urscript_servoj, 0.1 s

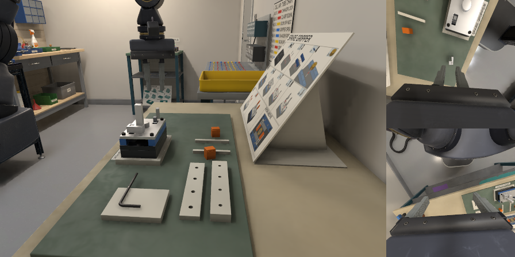R joints -48 -4 -9 113 -16 84 43, 274 -121 320, 0 0 -100, 0 100 0, 110. L joints 11 17 -17 106 -17 49 97, 385 401 135, 0 0 -100, -91 -41 0, 24. Torso joints 535. Base. Camera 693 -208 266, -29 89 -36, 95 31 -1
servoj([-0.8376, -0.0647, -0.1540, 1.9752, -0.2799, 1.4627, 0.7482]) # right
rq_move(0) # right
servoj([0.1951, 0.3013, -0.3018, 1.8542, -0.2950, 0.8538, 1.6950]) # left
rq_move(199) # left
set_torso([0.535])
set_base([0.000, 0.000, 0.0000])

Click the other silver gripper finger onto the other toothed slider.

servoj([0.2150, 0.3521, -0.3216, 1.8710, -0.2870, 0.7771, 1.7319]) # left
set_base([0.000, 0.000, 0.0002])
